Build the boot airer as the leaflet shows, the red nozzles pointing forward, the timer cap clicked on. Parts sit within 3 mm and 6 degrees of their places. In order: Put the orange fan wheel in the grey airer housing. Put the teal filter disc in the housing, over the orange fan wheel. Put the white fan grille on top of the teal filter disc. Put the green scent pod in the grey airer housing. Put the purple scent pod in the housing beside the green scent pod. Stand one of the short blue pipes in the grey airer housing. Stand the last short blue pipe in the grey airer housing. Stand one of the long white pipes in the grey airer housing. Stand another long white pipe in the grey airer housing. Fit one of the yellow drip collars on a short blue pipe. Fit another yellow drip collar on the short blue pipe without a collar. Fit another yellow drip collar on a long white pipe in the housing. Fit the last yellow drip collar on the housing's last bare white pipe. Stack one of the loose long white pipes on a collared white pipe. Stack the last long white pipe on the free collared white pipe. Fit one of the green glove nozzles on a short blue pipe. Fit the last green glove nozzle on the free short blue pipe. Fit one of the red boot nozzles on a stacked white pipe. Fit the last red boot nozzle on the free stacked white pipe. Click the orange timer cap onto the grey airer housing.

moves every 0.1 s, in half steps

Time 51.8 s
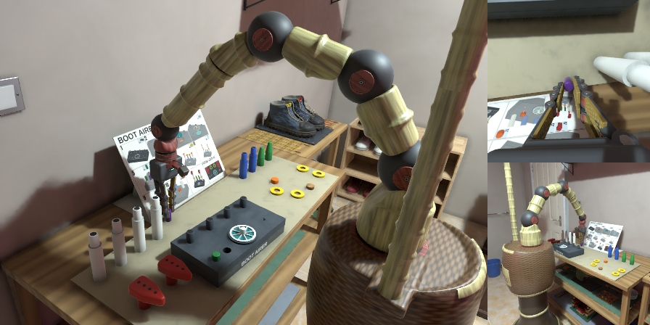C526 R446667500498600498438497421020e518527470

R506482499
R509470495
R517452484
R530440471
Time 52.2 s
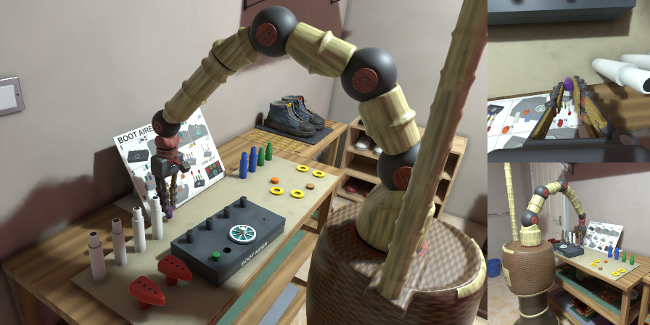C526 R448662499498600498438497421020e521522469

R546430454
R556430439
R563436431
R568444428
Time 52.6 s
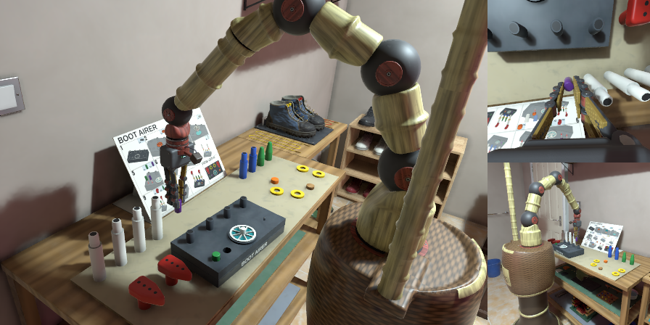C526 R459649487497600498438497421020e532508460

R574454425
R575462423
R580474420
R581482422
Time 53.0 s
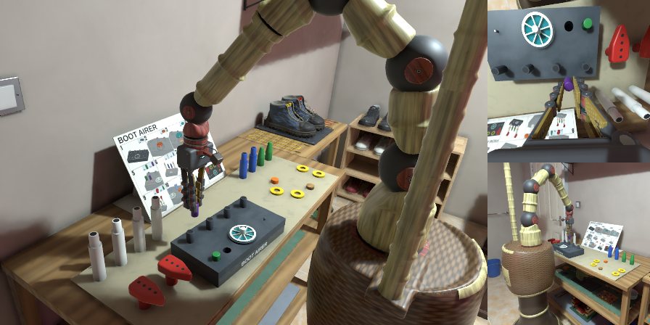C526 R474641471498600498438497421020e546497450

R585494424
R584506427
R576522438
R564532451
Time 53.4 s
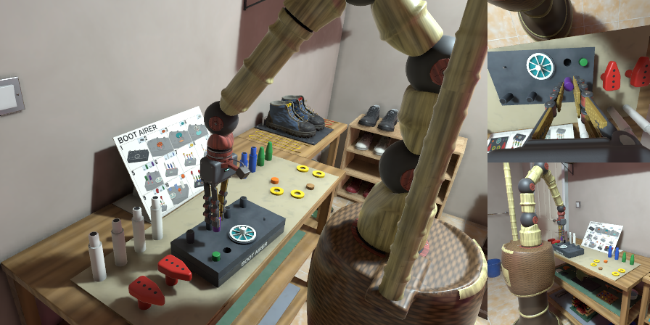C526 R490643455498600498438497421020e556493443

R545538470
R527536483
R515526494
R508512498
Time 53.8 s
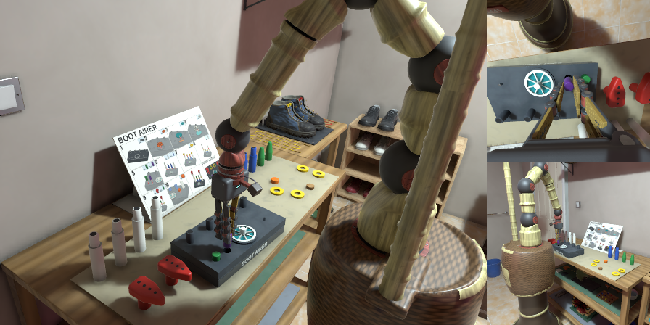C526 R497651451499600498438497421020e555495442

R503502501
hold
R503496501
hold
hold
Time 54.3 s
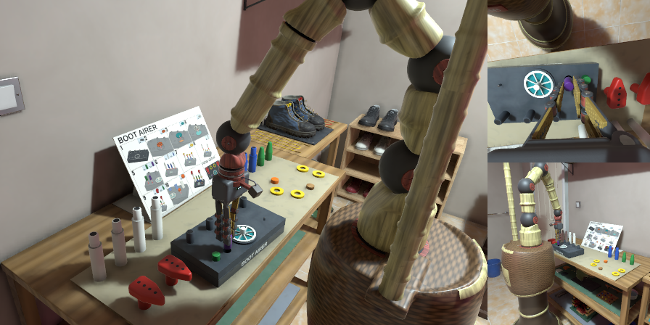C526 R497651451498600498438497421020e554495442

R503502501499500503500
R503506501
R503508501
R500508500
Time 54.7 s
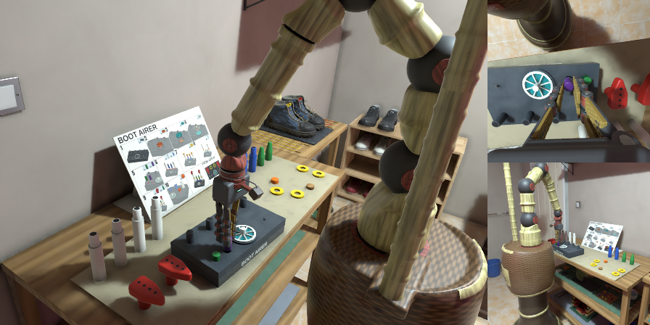C526 R497653451497600497438496421020e554495443

R502510499
R503510501
R504508500
R504508500
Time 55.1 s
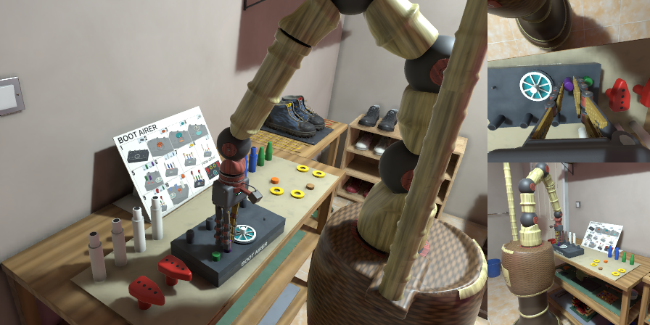C526 R497655451497600497438496421020e552497443

R503508501
R503508501
R503508501
R503508501
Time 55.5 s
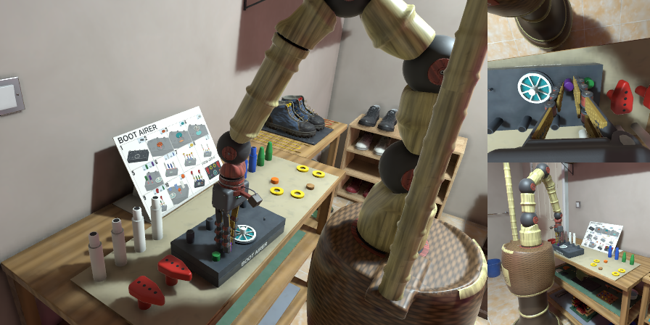C526 R497658451497600497438496421020e550498443

R502508499
R502506499
hold
hold
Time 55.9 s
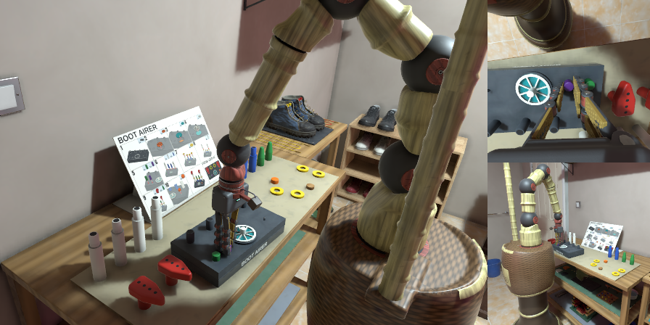C526 R497660451497600497438496421020e548499444

R503496501498500501516
hold
hold
hold
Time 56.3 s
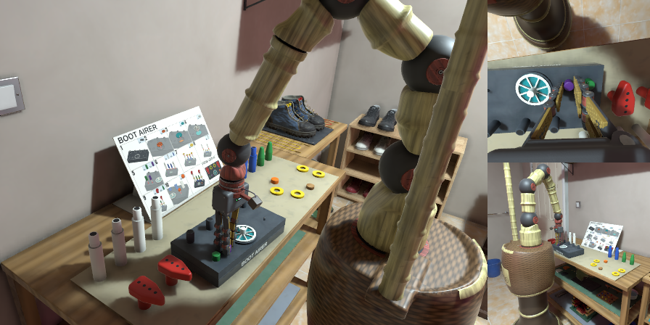C526 R497660451497600497438496421023e549499444

hold
R503498501
hold
R503490501
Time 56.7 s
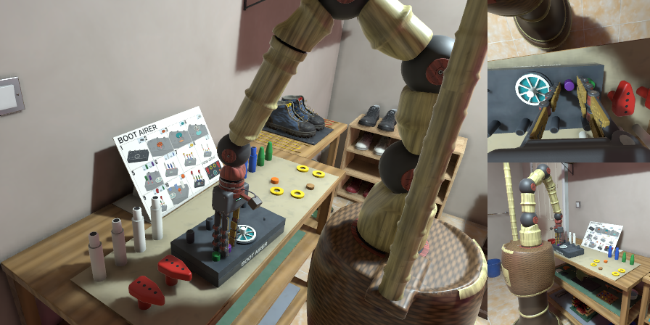C526 R497660451497600497438496421036e548499444

R503476501
R503460510
R507448526
R511446551
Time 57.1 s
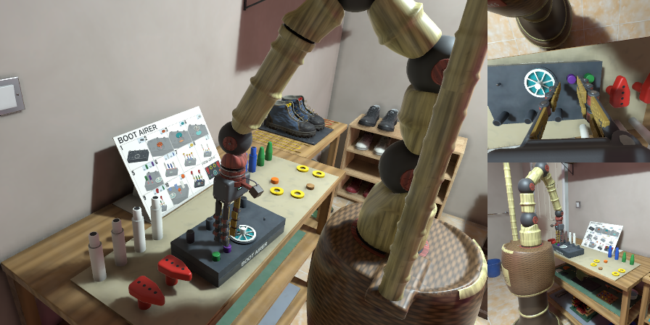C526 R497652454497600497438495421036e554496444

R513450577
R514458596
R514468605502500499500
R516474609
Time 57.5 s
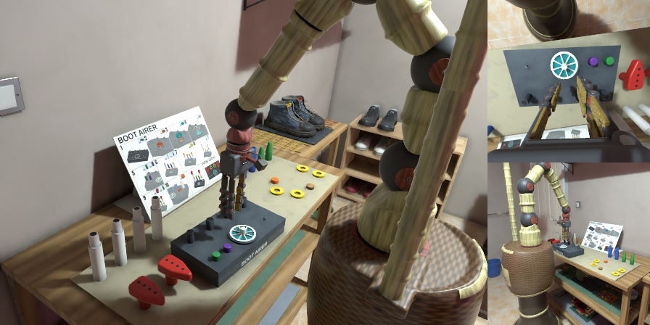C526 R500644474497600496438495421036e560492450

R516478609
R517482611
R518484612
R518486612
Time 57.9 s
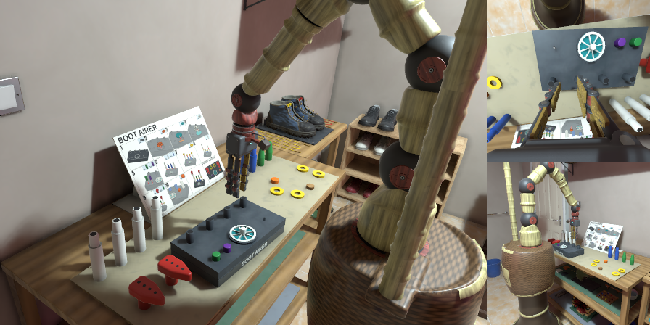C526 R503641495497600496438495421036e562493459

R518490612
R517492611
R518492612504500498500
R518492612
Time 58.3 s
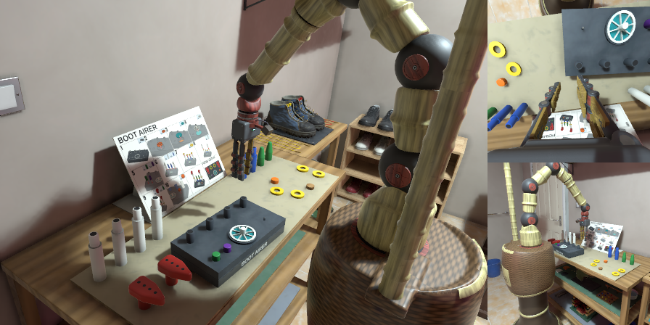C526 R506639518497600497438496421036e561496469

R518494612
R515494612
R517496611502500499500
R517498611
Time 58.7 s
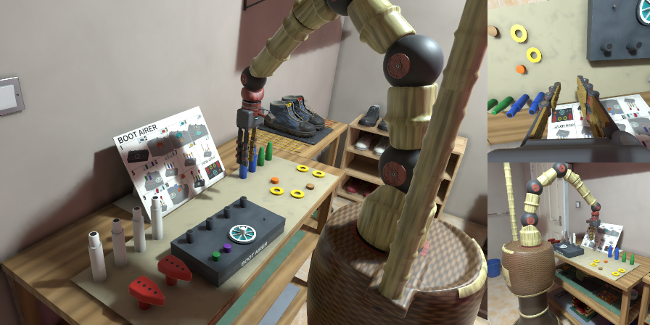C526 R509638541498600497438496421036e560500482

R517498611
R517498611
R517498611
R516500609
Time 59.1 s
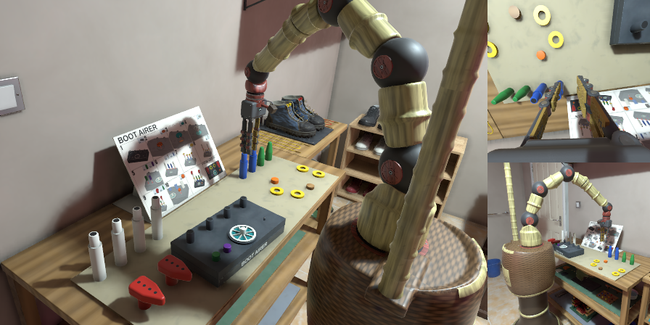C526 R513638565498600497438496421036e560508495

R514500608
R514504601
R513506590
R511512569
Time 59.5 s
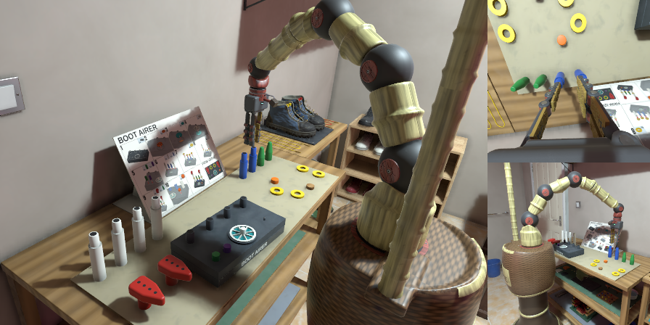C526 R516639589498600497438496421036e560518508

R507516548
R503516528
R501510511
R500504500
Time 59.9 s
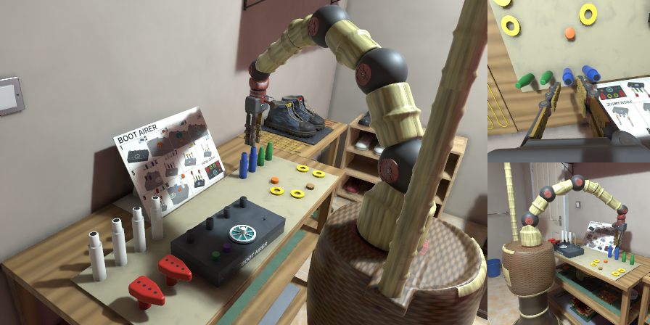C526 R516643594498600497438497421036e559524513

hold
R501496497502500499500
R501496497
hold
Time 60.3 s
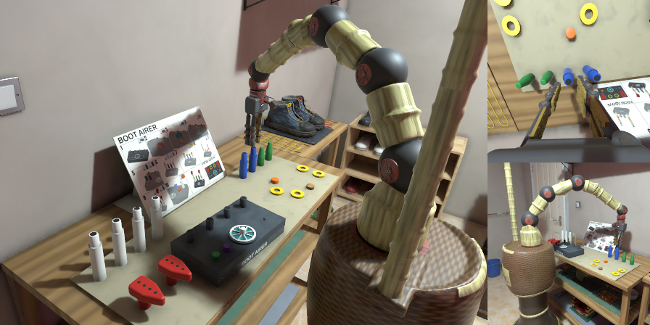C526 R517643594499600498438498421036e559524513

R501506497
R502520499
R504536498
R503546496
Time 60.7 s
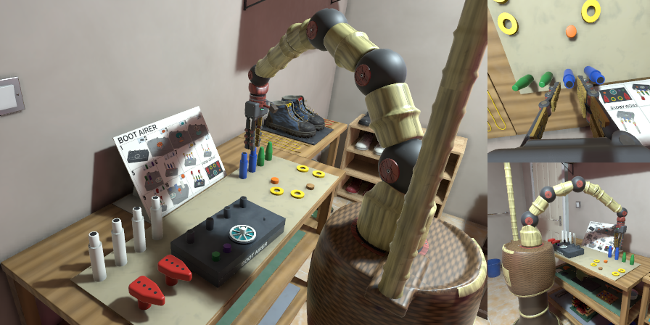C526 R517648595499600498438498421036e559526515

R502542495
R501524497
R501508497
hold
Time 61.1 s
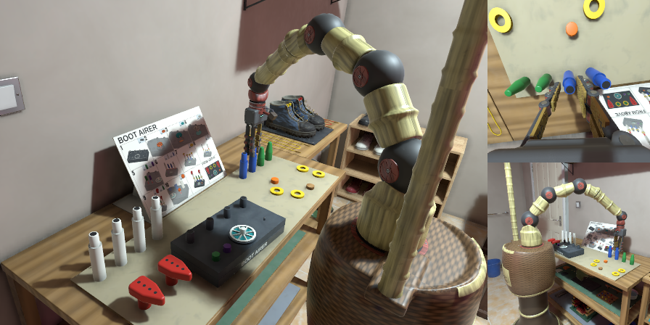C526 R517654595499600498438498421036e558529516

hold
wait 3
R500496496
R499496494
hold
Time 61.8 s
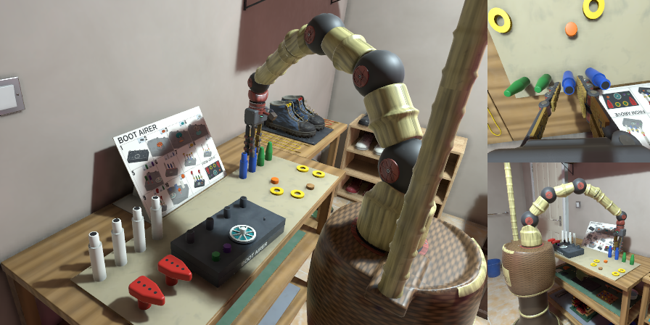C526 R517654594499600498438498421036e558529516

hold
hold
R501496497500500500474
R500496496
R498496496
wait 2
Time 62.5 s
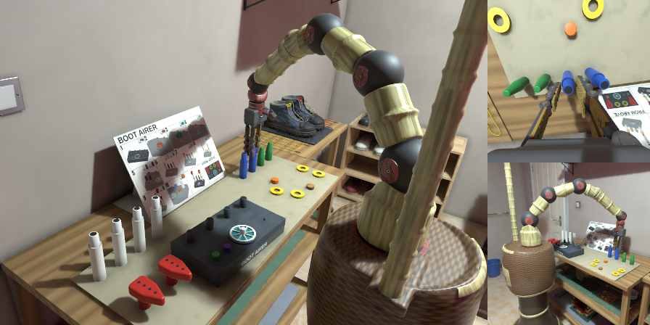C526 R516654594499600498438498421032e557529516

hold
hold
hold
R501492497
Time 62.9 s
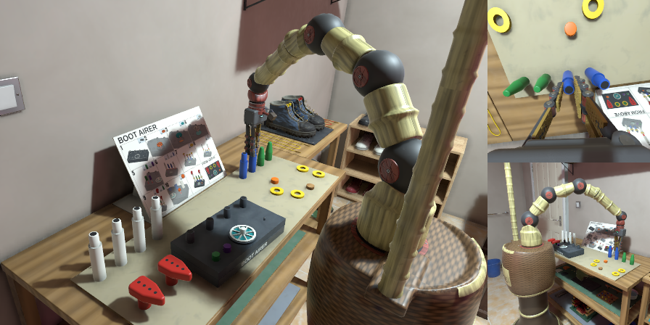C526 R516655594499600498438498421022e557529516

R501482497
R501466497
R501446497
R503428492
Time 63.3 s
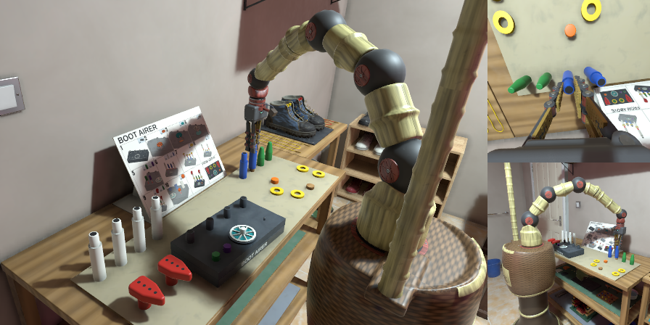C526 R516649594499600498438498421022e558526514

R509420479
R515424460
R519436433
R516448410
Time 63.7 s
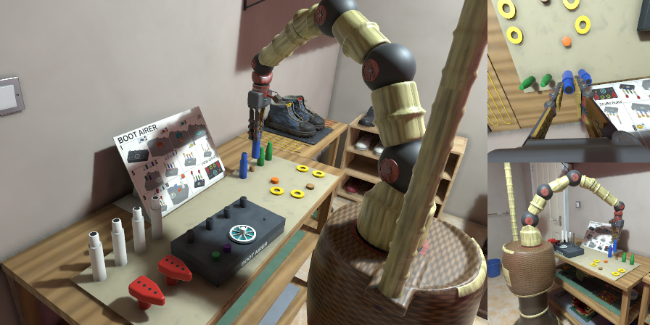C526 R519634587498600499438498421022e562514505

R508464394
R499474390
R490484390
R484488391
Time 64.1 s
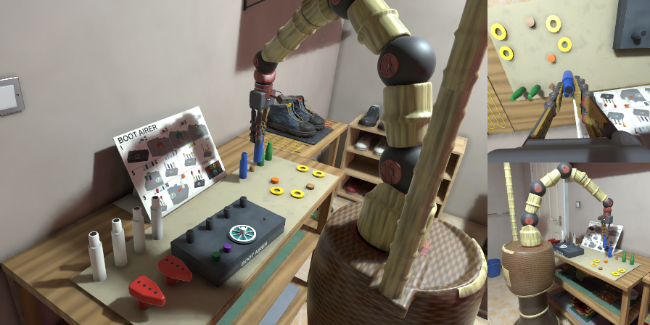C526 R519629565498600499438498421022e565502490

R478494389
R476494389
R470494391
R467494393
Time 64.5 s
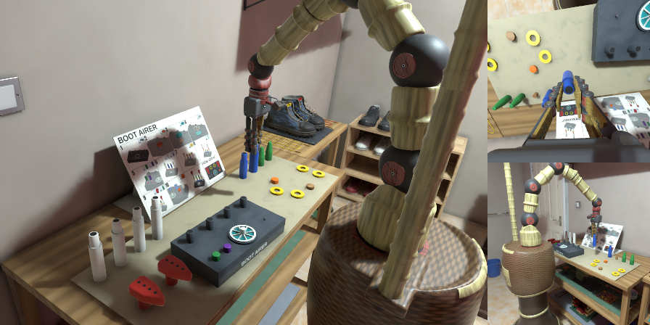C526 R514628542499600499438498421022e566496477

R465496394
R464496392
R461494394
R461492396
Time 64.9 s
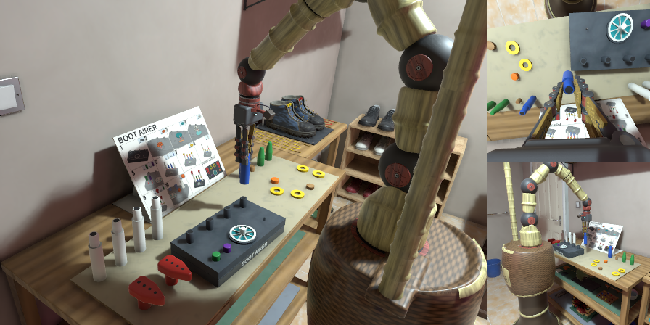C526 R506628520499600499438498421022e565492465

R462492398
R463492400
R468494408
R473498422
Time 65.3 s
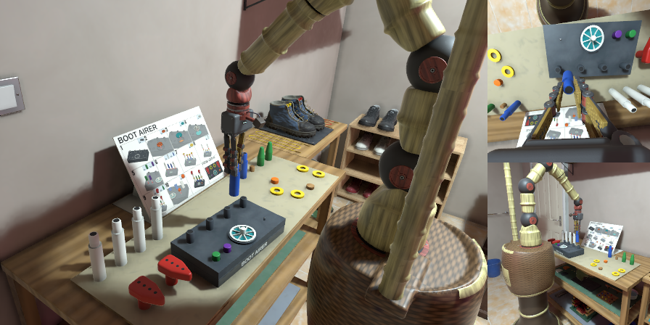C526 R498627499499600499438498421022e565490456

R481508442
R489514463
R498514483
R500508496
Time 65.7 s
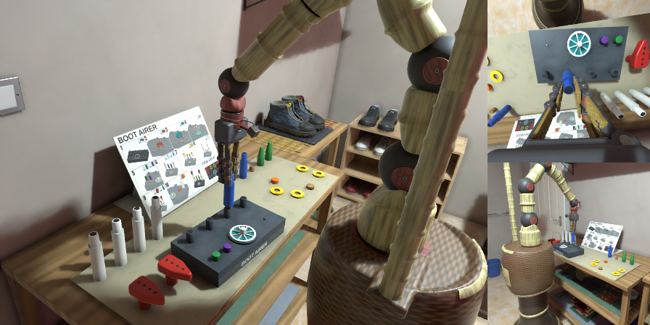C526 R495630490499600498438498421022e563490454

R503502501
hold
hold
hold
hold
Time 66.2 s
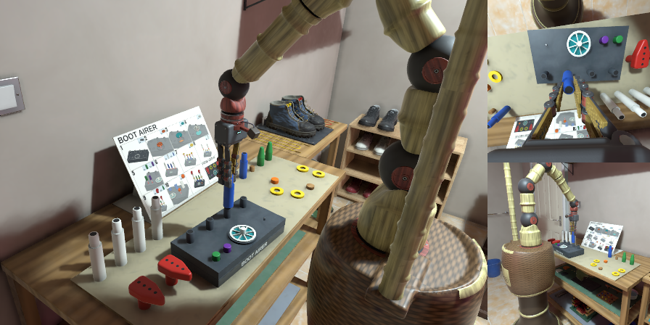C526 R495630490499600498438497421022e563490454

hold
R504498503
hold
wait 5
R503502501
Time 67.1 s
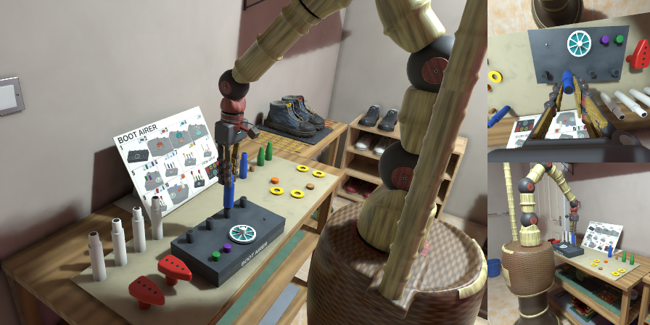C526 R495631490499600498438497421022e563490454

R501508502498500501500
R501514502
R503516501
R504514500501500502500
